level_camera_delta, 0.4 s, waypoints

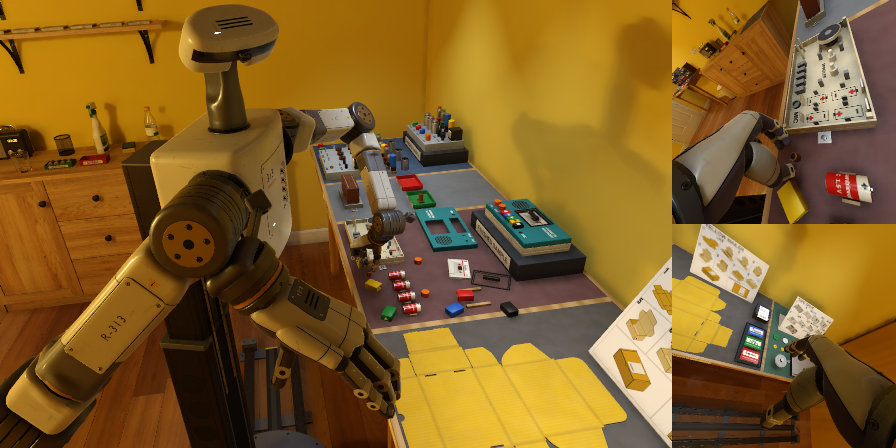R -24 400 377, 0 100 0, 99 0 -15, 96, tips 15 -12 123, 21 106 124, 4 106 125, -13 107 122, -28 104 102. L 59 848 1273, 0 100 0, 62 0 -79, 25, tips 15 -27 124, 23 -67 125, 6 -67 125, -10 -40 66, -21 -39 59. Base. Camera 891, -2 48 88, 100 5 0

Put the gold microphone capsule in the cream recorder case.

R500500500 L500519500500500500501t500500500i500500500m500500500r500500500l500500500 B500500500
